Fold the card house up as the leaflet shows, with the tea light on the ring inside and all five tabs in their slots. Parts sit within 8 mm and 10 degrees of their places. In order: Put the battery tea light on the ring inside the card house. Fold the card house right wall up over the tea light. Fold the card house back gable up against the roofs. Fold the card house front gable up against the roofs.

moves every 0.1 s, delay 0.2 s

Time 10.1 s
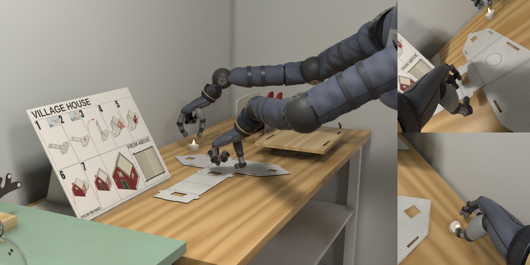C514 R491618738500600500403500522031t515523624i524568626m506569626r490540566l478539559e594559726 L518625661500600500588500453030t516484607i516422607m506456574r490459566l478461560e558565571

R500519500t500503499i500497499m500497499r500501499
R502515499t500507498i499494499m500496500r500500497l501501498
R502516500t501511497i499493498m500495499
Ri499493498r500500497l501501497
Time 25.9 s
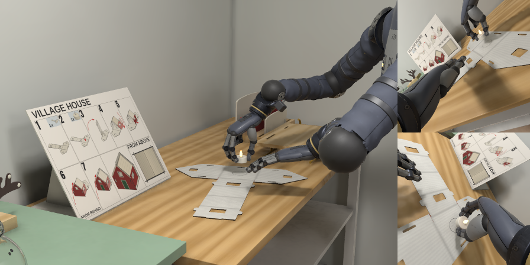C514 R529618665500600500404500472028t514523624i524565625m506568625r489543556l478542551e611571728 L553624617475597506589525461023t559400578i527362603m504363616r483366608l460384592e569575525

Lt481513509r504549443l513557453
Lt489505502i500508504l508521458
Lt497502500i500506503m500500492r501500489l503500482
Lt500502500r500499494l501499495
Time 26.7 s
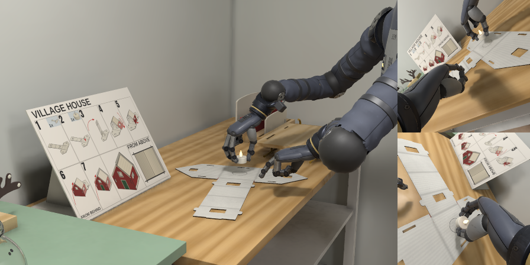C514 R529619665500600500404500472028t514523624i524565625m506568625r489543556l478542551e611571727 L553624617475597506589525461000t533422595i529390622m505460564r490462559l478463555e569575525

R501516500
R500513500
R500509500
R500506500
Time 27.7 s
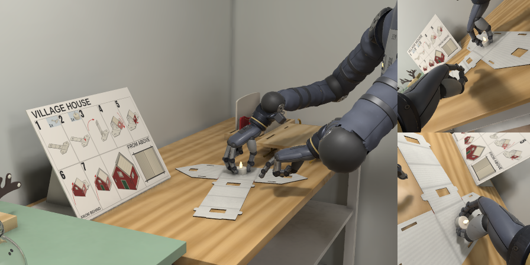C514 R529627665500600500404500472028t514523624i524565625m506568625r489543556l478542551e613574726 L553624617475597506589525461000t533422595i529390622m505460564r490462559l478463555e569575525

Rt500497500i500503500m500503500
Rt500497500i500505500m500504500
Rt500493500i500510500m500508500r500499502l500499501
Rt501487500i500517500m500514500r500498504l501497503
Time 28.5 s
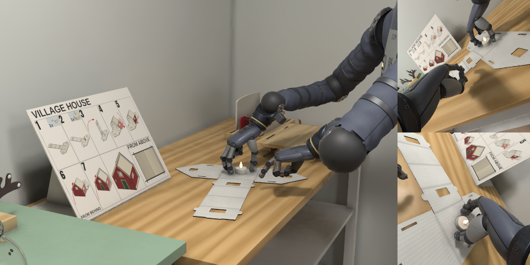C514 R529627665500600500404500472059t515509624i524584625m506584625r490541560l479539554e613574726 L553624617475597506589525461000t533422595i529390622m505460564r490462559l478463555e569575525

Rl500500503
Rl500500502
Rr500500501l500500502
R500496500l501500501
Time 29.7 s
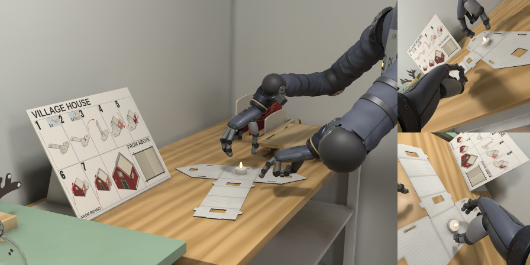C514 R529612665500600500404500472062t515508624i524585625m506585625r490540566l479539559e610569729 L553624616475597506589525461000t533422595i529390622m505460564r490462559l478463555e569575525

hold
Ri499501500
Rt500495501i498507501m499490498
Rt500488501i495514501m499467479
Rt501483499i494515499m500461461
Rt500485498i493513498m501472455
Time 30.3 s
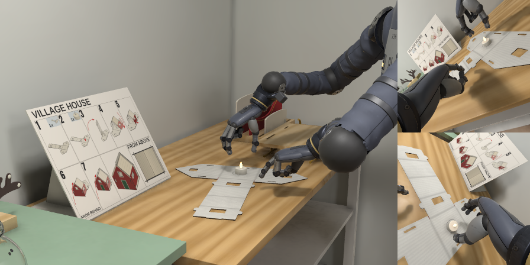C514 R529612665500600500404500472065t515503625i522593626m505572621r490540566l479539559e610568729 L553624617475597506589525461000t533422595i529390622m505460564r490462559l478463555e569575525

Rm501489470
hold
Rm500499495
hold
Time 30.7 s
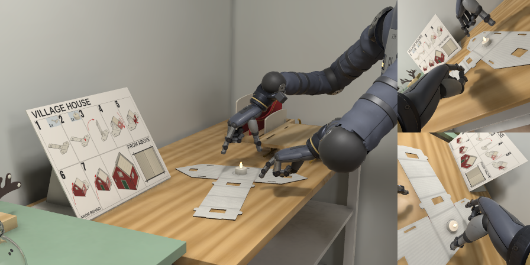C514 R529612665500600500404500472071t515488623i515605624m506544577r490540566l479539559e610568729 L553624617475597506589525461000t533422595i529390622m505460564r490462559l478463555e569575525

hold
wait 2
R500499500e497494503
Re493485507
Re490480509
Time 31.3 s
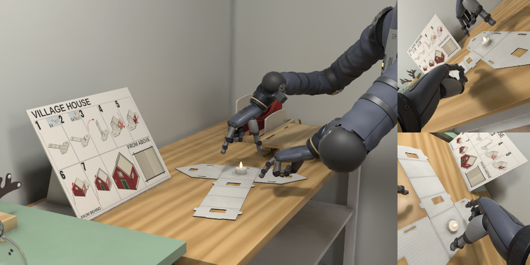C514 R529612665500600500404500472071t515488623i515605624m506543574r490540566l479539559e609567729 L553624617475597506589525461000t533422595i529390622m505460564r490462559l478463555e569575525

R500500500e490478509
Re490478508
Re491479507
Re491480506
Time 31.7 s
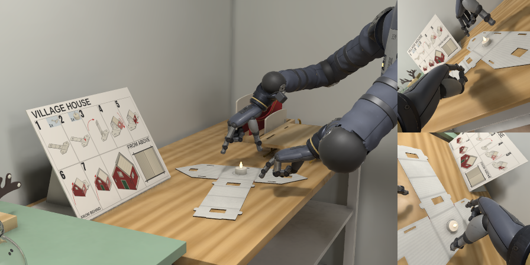C514 R529611665500600500404500472071t515488623i515605624m506543574r490540566l479539559e605558733 L553624617475597506589525461000t533422595i529390622m505460564r490462559l478463555e569575525

Rt500504501i500496501e490480504
R499500495500501500500t500514501i500485501 L500500503
R498501487500502500500t501516500i500483497 L499500508500499500500
R498503474499505499500t500513497i500486494e482512485 L498500515500497500500
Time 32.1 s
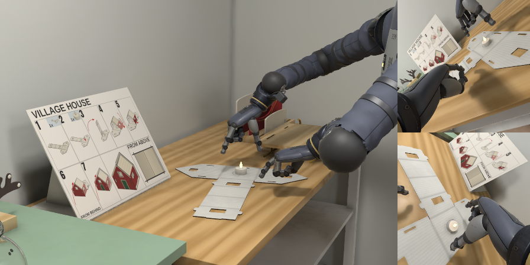C514 R529611665500600500404500472070t515489623i515604624m506543574r490540566l479539559e602552735 L553624617475597506589525461000t533422595i529390622m505460564r490462559l478463555e569575525

R496503462499508500500t500510491i501487483e474517476 L497500522501496500500
R495503454499510500500t501512484i500494491 L496500528501496500500
R495504450499511500500t501509486i500497492 L496500531501496500500
R495504449499511500500t500504491i500499496 L496502531501496500500e499508534
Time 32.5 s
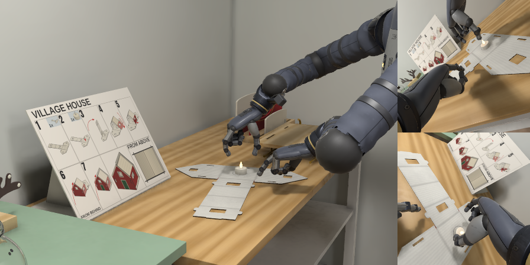C514 R528612654500600499402500479042t515507621i515583618m506543574r490540566l479539559e595556729 L553624623475597506590525465000t533422595i529390622m505460564r490462559l478463555e569577532

R495504448499511500500t499500501i501497497 L496504530502496500500e500505532
R495504448499510500500t499498501i500499499 L495507527501497500500e502505528
R495504448499510500500t500500499i500500499 L494511523501498500500e503505524
R496505449499511500500 L495511517
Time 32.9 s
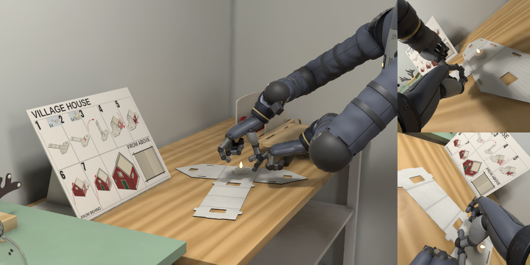C514 R525614629500600497400500497031t516515609i516578608m506543574r490540566l479539559e580569704 L550625638475597506592526471000t533422595i529390622m505460564r490462559l478463555e569581549

R496505449499511501500e483507445 L497509511
R495505449500510501500t500501499e484501445 L499505505
R494506450500509500500e489501445
R494511454499507500500e495503448 L500500500
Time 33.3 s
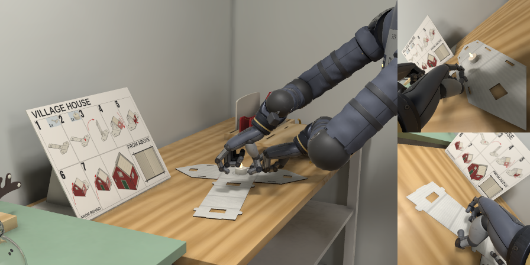C514 R523617607499600496401500514031t516515607i516578607m506543574r490540566l479539559e572573680 L548629644475597506593526473000t533422595i529390622m505460564r490462559l478463555e570582555

R494516458499505500500e495496456
R495517469e495492467
R495512480500501501500e498495478
R497507490
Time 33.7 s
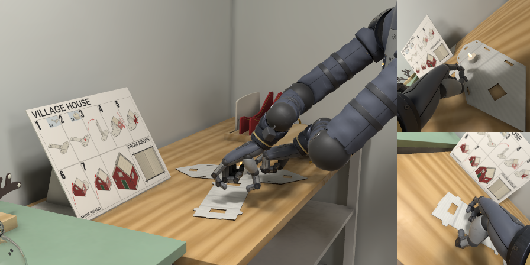C514 R521622587499600495403501523030t516516607i516579607m506543574r490540566l479539559e570571660 L548630644475597506593526472000t533422595i529390622m505460564r490462559l478463555e570583555

R499503496
hold
R501500501
hold
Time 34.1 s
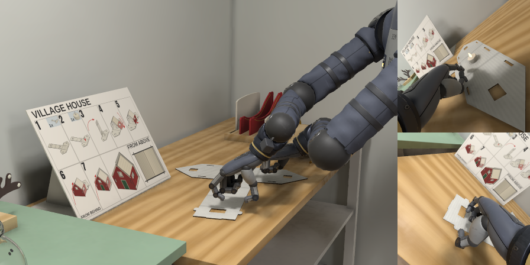C514 R519625583499600495403500523030t516516607i516579607m506543574r490540566l479539559e570571657 L548630644475597506593526472000t533422595i529390622m505460564r490462559l478463555e570583555

hold
R500503500 L500502500
R500507500 L500505500
R500511500 L500508500
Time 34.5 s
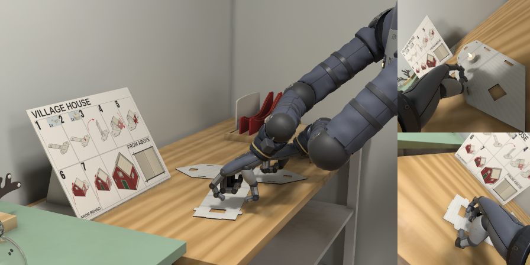C514 R520625584499600495403500523030t516516607i516579607m506543574r490540566l479539559e570571657 L548630644475597506593526472000t533422595i529390622m505460564r490462559l478463555e570583555

R500514500 L500510500
R500513500 L500511500
R500510500 L501509501
R500507500 L500509500
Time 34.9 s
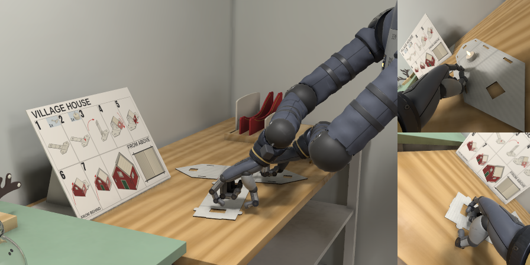C514 R520629584499600495403500523030t516516607i516579607m506543574r490540566l479539559e571573657 L548633644475597506593526472000t533422595i529390622m505460564r490462559l478463555e571584555

R500505501 L499509500
R499503501 L499508499i500505502
hold
Li500507503
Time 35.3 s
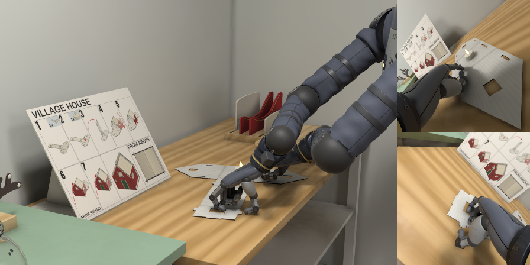C514 R520633584498600495403500523030t516516607i516579607m506543574r490540566l479539559e572574656 L548635645473596508592528473000t533422595i529385619m505460564r490462559l478463555e572585555

Rt500499500 Li500508503
Rt500501500i500498500
Rt501505499i501495500 Li500509503
Li501510504
Rt501505500i500498500
R500501500i500501500 Li500512505
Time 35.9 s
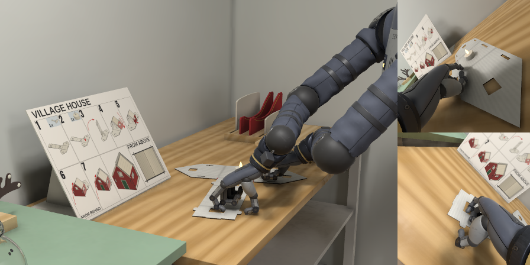C514 R520633584499600495403500523026t516518606i516576607m506543574r490540566l479539559e572574656 L548635645472596508592529473000t533422595i529385619m505460564r490462559l478463555e572585555

Rt500502500 Li500511504
Li500512504
Rt500502500 Li500514505
hold
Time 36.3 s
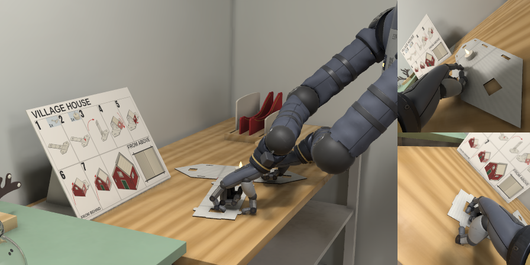C514 R520633584498600495403500523022t517523606i516576607m506543574r490540566l479539559e572574656 L548635645472596508592529473000t533422595i529386620m505460564r490462559l478463555e572585555

Rt501503500 Li499514505
Li499515505
Li499515505
Rt500499500i500498500 Li499516505
Rt500502499i500494499m500500497r500500497l500500498 Li499516505
R499501500t500504498i501493498 Li499517505
Rt500502499i500497499m500500497l500500497 L501508499
Rm500500497r500500497
Rt500503499i500496499m500500497l501501498 Li498517505
Rt500504499i500495499m500500497r500500497l501501498 Li498518505
Rt500505499i501494499m500500497l500501498
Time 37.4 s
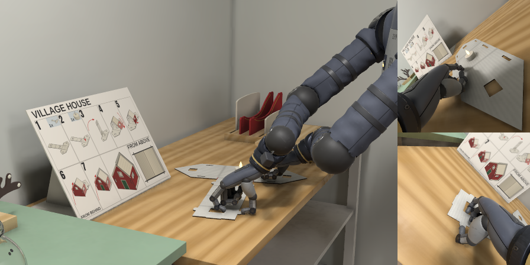C514 R520633584498600495403500523021t517523606i516576607m506543570r490540562l479539556e572574656 L548634645472596508592530473000t533422595i529388621m505460564r490462559l478463555e572585555

Rt500506499m500500497r500501497l500500498
R500500500i501493499l500500498 Li499519505
R500498500t500507498i501492498m500501498r500501498l500501498
R499495500m500501498r500501498
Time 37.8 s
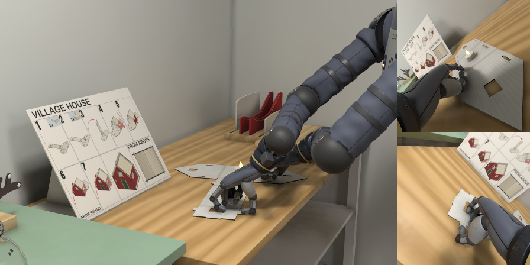C514 R520633584498600495403500523021t517524606i516576607m506543567r490540560l478541554e572574656 L548634645472596508592530473000t533422595i529389621m505460564r490462559l478463555e572585555

R499492501499500500500
R499487502497500500500m500501498r500501498l500501499 Li499519505
R499482503495500501500e495495513
R500476504492500502500e492491521
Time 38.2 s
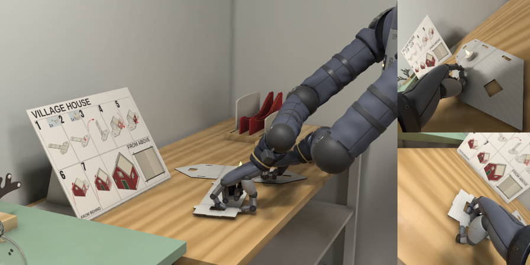C514 R520630584498600494403500523021t517524606i516575607m506544564r490542557l478542552e571574658 L548634645472595508592530473000t533422595i529389621m505460564r490462559l478463555e572585555

R500472506488500503500e494494529 Li498520505
R501471509484500503500e499499534
R502470511483500504500
R502469513483500504500
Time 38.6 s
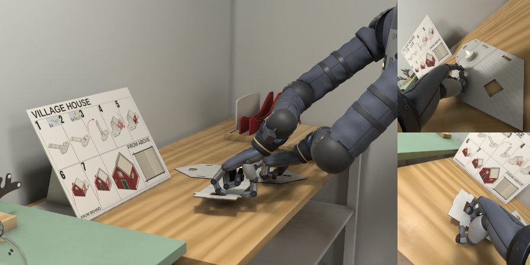C514 R520619585495598479403500523022t517523607i516575607m506545563r490542556l478542551e569571669 L548634645472595508592530473000t533422595i529389621m505460564r490462559l478463555e572585555

R502469515482500504500
R503468517482500504500 Li498520505
R504467520482500504500e513500539
R504467522482500504500e515498540
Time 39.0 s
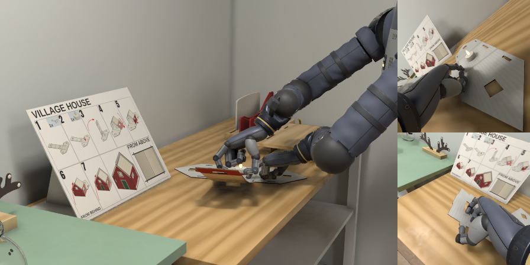C514 R521607589489590457403500523022t517523607i516575607m506545563r490542556l478542551e572573681 L548634645472595508592530473000t533422595i529390621m505460564r490462559l478463555e572585555

R505468524482500504500e519499539
R506469527482500504500 Li498520505
R506471529482500504500
R506473531482500504500
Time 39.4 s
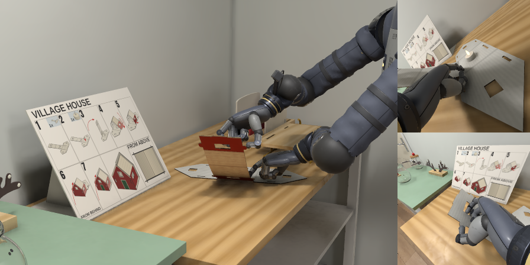C514 R523590598483572432403500524022t517523606i516575607m506545563r490542556l478542551e582573702 L548634645472595508592530473000t533422595i529390621m505460564r490462559l478463555e572584555

R507475533482500504500
R507478535482500504500e535493538
R507481536482500504500
R508483537482500504500 Li498521505
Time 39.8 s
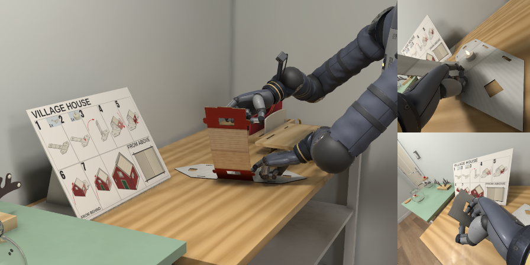C514 R526577611479550416403500524022t517523606i516575607m506545563r490542556l478542551e596571719 L548634645471595508592530473000t533422595i529390621m505460564r490462559l478463555e572585555

R508485538482500505500
R508489539482500505500
R509492540482500504500
R508495534486500503500
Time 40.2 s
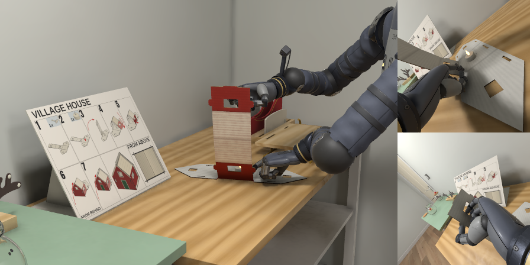C514 R530569625477528407403500524022t517523606i516575607m506545563r490542556l478542551e610569729 L548634645471595508592530473000t533422595i529390621m505460564r490462559l478463555e572585555

R505498524490500502500
R499502505498500500500
R495504486507500498500
R492506472513500497500e466494496 Li499521505
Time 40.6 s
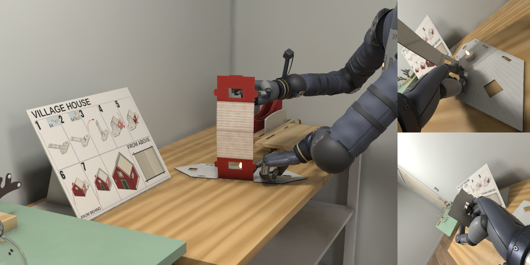C514 R533565639477506403403500523022t517523607i516575607m506545563r490542556l478542551e626568733 L548634645471595508592530473000t533422595i528390621m505460564r490462559l478463555e572585555

R490508467516500496500
R491510465518500495500
R491513466519500495500
R492515466519500496500
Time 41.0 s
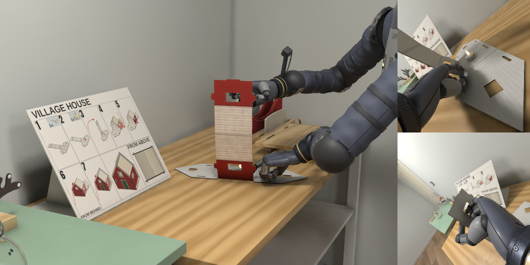C514 R530568627478526406403500523022t517523607i516575607m506545563r490542556l478542551e609567730 L548634645471595508592530473000t533422595i529390621m505460564r490462559l478463555e572584555

R492517467518500496500
R492519468518500495500e459503468
R492521470518500495500e461500466
R492523472518500496500e466500464
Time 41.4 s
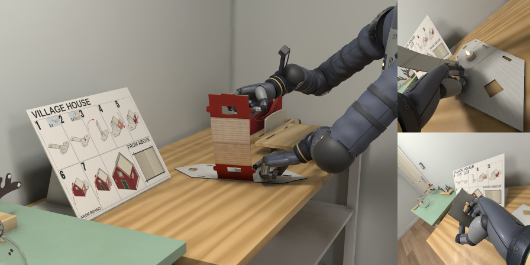C514 R527575614480549415403500523022t517523607i516575607m506545563r490542556l478542551e596569721 L548634645471595508592530473000t533422595i529390621m505460564r490462559l478463555e572584555

R492525473518501496500e470500462
R493527475518501495500
R493528476518500495500
R493530478518500496500 Li498520505
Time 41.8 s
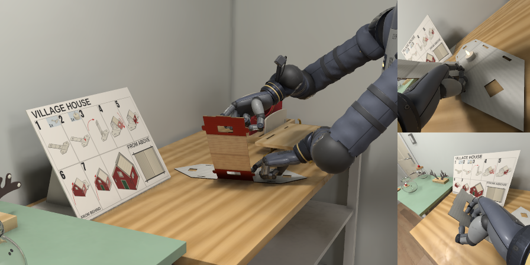C514 R524585602483571432403500523022t517523607i516575607m506545563r490542556l478542551e580569705 L548634645471595508592530473000t533422595i529390621m505460564r490462559l478463555e572584555

R494531480518500496500
R494531482517501496500e485497462
R495531484516501496500e488497464
R495525488513500497500e493498470
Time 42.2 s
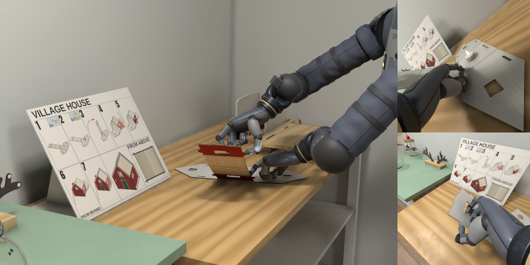C514 R522600591490590457403500523022t517523607i516575607m506545563r490542556l478542551e569568683 L548634645471595508592530473000t533422595i529390621m505460564r490462559l478463555e572584555

R496518492509500497500e496499479
R498509496
R499503498501500500500 Li498520505
hold
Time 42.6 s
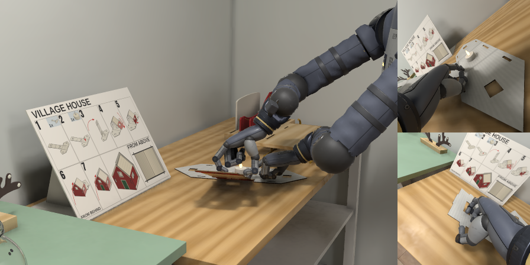C514 R520610587494596473403500523022t517523607i516575607m506545563r490542556l478542551e567567673 L548634645471595508592530473000t533422595i529390621m505460564r490462559l478463555e572585555

hold
Rt500505498i501495499r500501500
Rt500501500i500499500r500501500
Rt500499500i500501500r500499500
Rt500497500i500503500r500499500
Rt498496500i499504502
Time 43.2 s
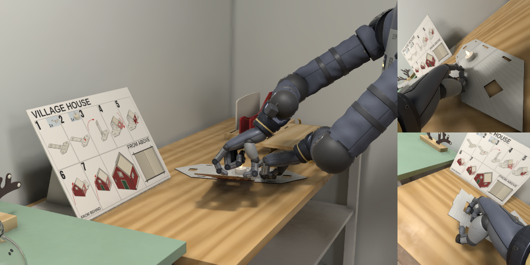C514 R520610587493596473403500523022t517523607i516575607m506545563r490543556l478542551e567567673 L548634645471595508592530473000t533422595i529390621m505460564r490462559l478463555e572585555

Rt499490507i499509511m500499504r500499502l500499501
Rt499490508i499507509m500498507r500499506l501498505
Rm500498507l500498503
Rt499495503m500500506l501498505
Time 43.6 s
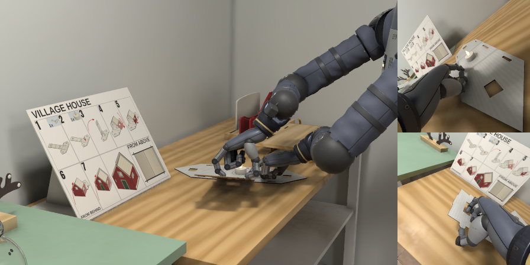C514 R520610587493596473403500523032t515516610i515582614m506544565r490541557l478542552e567567673 L548634645471595508592530473000t533422595i529390621m505460564r490462559l478463555e572585555

Rm500500505r500500502l500500503
Rt500499501r500500502
Rm500500502r500500502l500500502
R500499501r500500502
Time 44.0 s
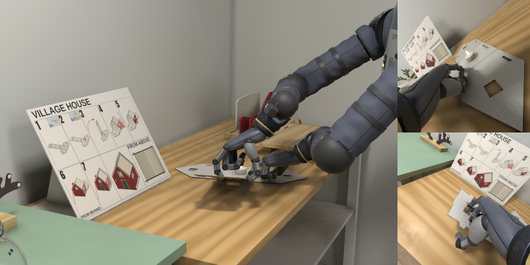C514 R520610587493596473403500523039t515510615i515584617m506543573r490541563l478540557e567567673 L548634645471595508592530473000t533422595i529390621m505460564r490462559l478463555e572585555

R500495502r500500502
R500489503501500500500r500500502l501500501
R500482501503498500500
R499478497506495500500
R499478491510492501500 Li498519505
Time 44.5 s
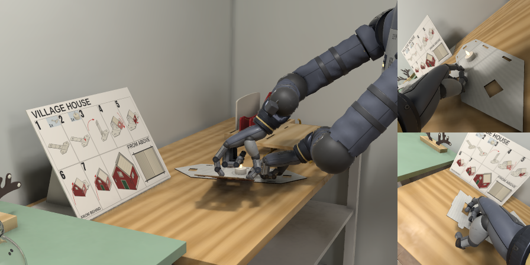C514 R521607588493596474403499523039t515510616i515584617m506543574r490540566l479539559e566565673 L548634645471595508592530473000t533422595i529390621m505460564r490462559l478463555e572585555

R498479487514491501500e486476479
R498480485515490501500e486472476
R498481486515490501500e487469477
R499486488514490501500
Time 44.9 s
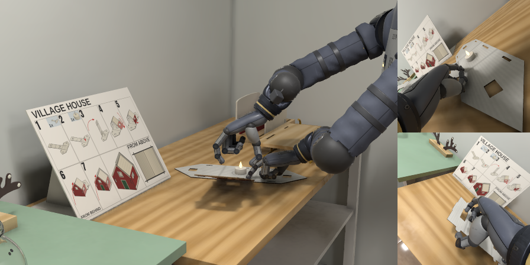C514 R520597584494599490401495511039t515510616i515584617m506543574r490541566l479540559e560556665 L548634645471595508592530473000t533422595i528390621m505460564r490462559l478463555e572585555

R499492490514490501500
R498499492514490502500 Li499520505
R498503493514490502500
R499505493514490501500
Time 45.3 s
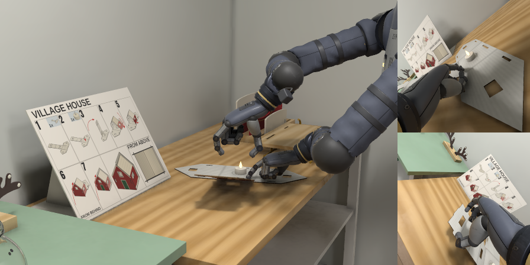C514 R520592580493599508400493496039t515510616i515584617m506543574r490541566l479540559e558548658 L548634645471595508592530473000t533422595i528390621m505460564r490462559l478463555e572585555

R499505494513490501500
R499504496510492501500
R499503498507495501500
hold
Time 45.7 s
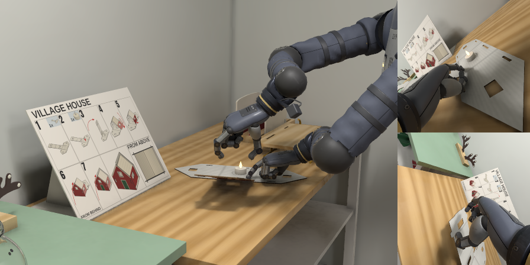C514 R519594577487595529403493478039t515510616i515584617m506543574r490541566l479540559e558544650 L548634645471595509592530473000t533422595i529390621m505460564r490462559l478463555e572585555

R500501500
R500501500500500500500 Li498519504
hold
Rt500499500
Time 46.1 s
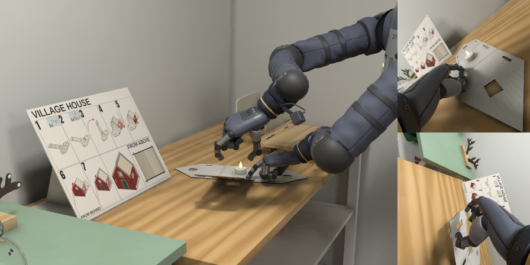C514 R519594577486593533403494475039t515510616i515584617m506543574r490541566l479540559e558544648 L548634645471595509592530473000t533422595i529390621m505460564r490462559l478463555e572585555

R499500501t500497503i499504504
Rt502490507i499511508
Rt501484508i500517507
Rt499484505
Rt500488501i501509500
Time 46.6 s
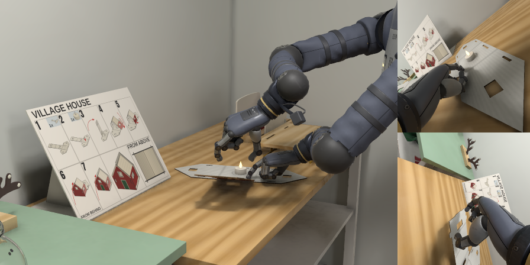C514 R519594577485593533403494475046t516506619i514590621m506543574r490541566l479540559e558544648 L548634645471595508592530473000t533422595i529390621m505460564r490462559l478463555e572585555

Rt499494499
Li498519505
hold
hold
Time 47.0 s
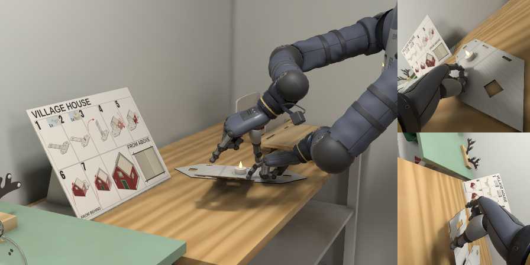C514 R519594577485593533403494475071t516489623i515605624m506543574r490541566l479540559e558544649 L548634645471595508592530473000t533422595i529390621m505460564r490462559l478463555e572585555

hold
hold
hold
hold
Li499519505
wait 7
Li498519505
hold
hold
hold
hold
R498508497501500499500t500513501i500487501
R498516494501501499500t500516501i500484501e506511490
R498524493t500515501i500486501e510522490
R498527495t500505501i500495501e511525492
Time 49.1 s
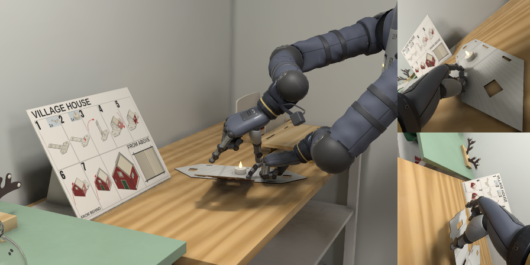C514 R519596576486593534403495475061t515494624i515598625m506543574r490541566l479540559e559546646 L548634645471595508592530473000t533422595i529390621m505460564r490462559l478463555e572584555

R499525499t500515500i501485500m500500498r500500498l500500498e510523497
R500519503500500500500t500501500i500499500m500500501r500499500l500499500e508520501
R501512508m500500501e504514507
R501506511r500500501 Li499520505
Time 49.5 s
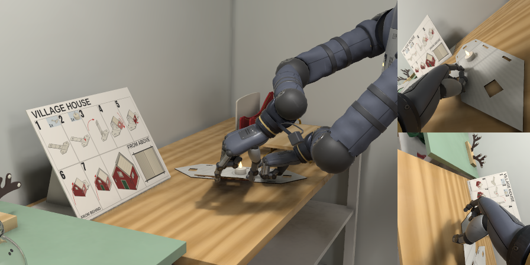C514 R519606575487593534403495476045t515506625i515587626m506543574r490541566l479540559e562554644 L548634645471595508592530473000t533422595i529390621m505460564r490462559l478463555e572584555

R502500512
R503494511
R502487511
R501483510
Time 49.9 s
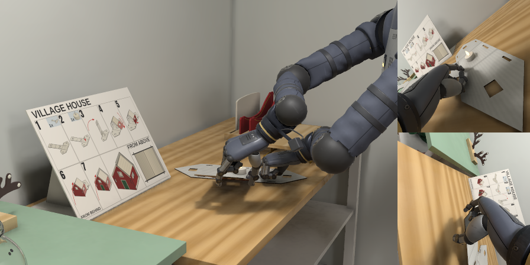C514 R520609579487593534403495476046t515505625i515588625m506543575r490540566l479539559e563558650 L548634645471595508592530473000t533422595i529390621m505460564r490462559l478463555e572585555

R501481511
R501480510e492485510
R501480510e492484510
R501479510e494488510
